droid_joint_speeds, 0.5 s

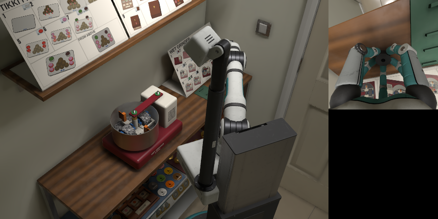R joints 27 64 54 0 62 -75, 694 -323 876, 0 0 -100, 67 74 0, 32, tips 0 -25 145, 24 -8 145, 14 19 145, -14 20 145, -24 -7 145. Torso joints 701. Base. Camera -832 675 2286, 68 -28 -68, -37 -93 0

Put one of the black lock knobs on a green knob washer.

[-0.07, -0.44, 0.36, 0.00, 0.06, -0.20, 0.89, 0.000, 0.002, 0.000, -0.006, 0.001, -0.002, -0.004, -0.003, -0.003, 0.003, -0.004, -0.003, 0.005, 0.000, -0.003, 0.000, 0.000, 0.000, 0.000]
